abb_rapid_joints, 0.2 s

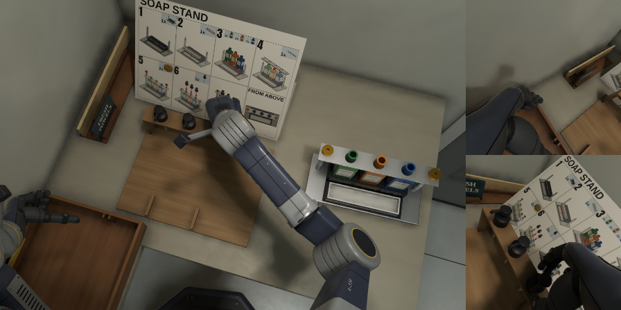R joints 13 50 -65 72 26 -63 30, 590 -1 128, 0 0 -100, 94 35 0, 41, tips 15 19 124, 23 75 125, 7 75 125, -10 40 66, -22 39 59. L joints 39 -8 6 134 22 -98 44, 340 304 197, 36 -56 -75, -44 -81 39, 96, tips 15 12 123, 21 -106 124, 4 -106 125, -13 -107 122, -28 -104 102. Torso joints 669. Base. Camera 173 -94 1072, 35 5 -94, 11 -99 -1
T_ROB_R: MoveAbsJ [13.3,49.6,-64.6,72.0,26.3,-63.4,29.5], vmax, fine, tool0;
T_ROB_R: g_MoveTo 40.8;
T_ROB_R: Set_thumb [15.3,19.0,123.8];
T_ROB_R: Set_index [23.4,75.0,125.1];
T_ROB_R: Set_middle [6.6,74.5,125.0];
T_ROB_R: Set_ring [-9.7,40.4,65.6];
T_ROB_R: Set_little [-21.6,39.2,59.5];
T_ROB_L: MoveAbsJ [38.8,-7.8,5.6,134.0,22.0,-98.3,44.3], vmax, fine, tool0;
T_ROB_L: g_MoveTo 96.0;
T_ROB_L: Set_thumb [15.1,12.0,123.1];
T_ROB_L: Set_index [21.1,-105.7,124.2];
T_ROB_L: Set_middle [4.0,-106.2,125.3];
T_ROB_L: Set_ring [-12.5,-106.9,121.5];
T_ROB_L: Set_little [-28.1,-104.4,102.2];
Set_torso [669.3];
Set_base [0.0,0.0,0.0];

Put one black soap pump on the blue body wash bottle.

T_ROB_R: MoveAbsJ [13.2,48.5,-64.8,71.2,25.4,-61.8,29.5], vmax, fine, tool0;
T_ROB_R: g_MoveTo 30.6;
T_ROB_R: Set_thumb [15.3,26.5,123.8];
T_ROB_R: Set_index [23.4,68.0,125.1];
T_ROB_R: Set_middle [6.6,67.0,125.0];
T_ROB_R: Set_ring [-9.7,40.4,65.2];
T_ROB_R: Set_little [-21.4,39.2,59.2];
Set_base [-0.1,0.0,0.0];
